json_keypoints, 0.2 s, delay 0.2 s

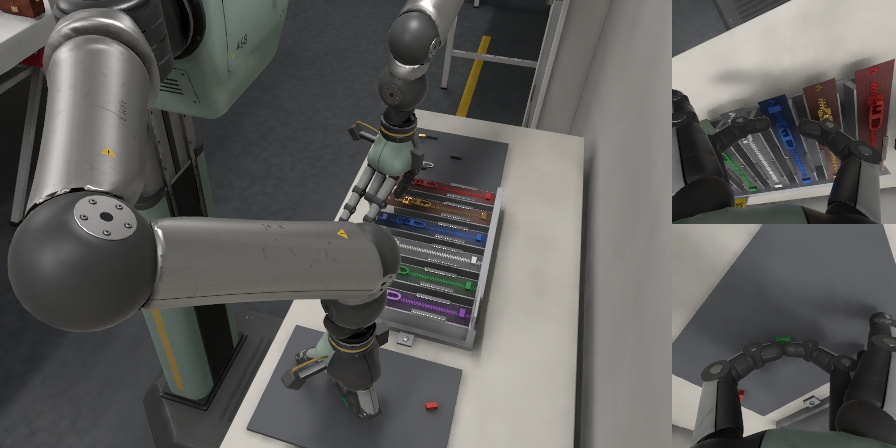R 385 -328 16, -2 3 -100, -79 61 3, 0, tips 0 -10 129, 23 93 137, 0 5 131, -23 92 137. L 348 40 76, -2 -3 -100, 41 91 -4, 27, tips 0 23 129, 23 -101 131, 0 -21 130, -23 -102 129. Base. Camera 511 -760 761, -23 70 -67, 95 31 0
{"right": {"points": [387.8, -331.3, 135.7, 392.9, -334.2, 15.5, 377.1, -322.0, 16.1], "thumb": [0.0, -9.5, 129.0], "index": [23.0, 92.8, 136.9], "middle": [0.0, 4.8, 130.6], "ring": [-23.0, 92.3, 137.4]}, "left": {"points": [350.0, 43.6, 195.9, 357.4, 61.3, 75.1, 338.2, 18.3, 76.8], "thumb": [0.0, 23.5, 128.6], "index": [23.0, -101.0, 130.7], "middle": [0.0, -21.3, 130.3], "ring": [-23.0, -102.4, 129.2]}, "base": [0.0, 0.0, 0.000]}

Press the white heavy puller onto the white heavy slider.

{"right": {"points": [387.9, -330.8, 140.3, 403.6, -342.0, 19.5, 366.7, -313.4, 21.1], "thumb": [0.0, -23.6, 130.0], "index": [23.0, 101.8, 129.9], "middle": [0.0, 21.0, 130.5], "ring": [-23.0, 102.3, 129.8]}, "left": {"points": [356.6, 102.2, 197.7, 368.8, 116.6, 76.9, 337.2, 82.6, 78.6], "thumb": [0.0, 23.3, 128.6], "index": [23.0, -103.2, 128.5], "middle": [0.0, -21.4, 130.2]}, "base": [0.0, -0.2, 0.000]}
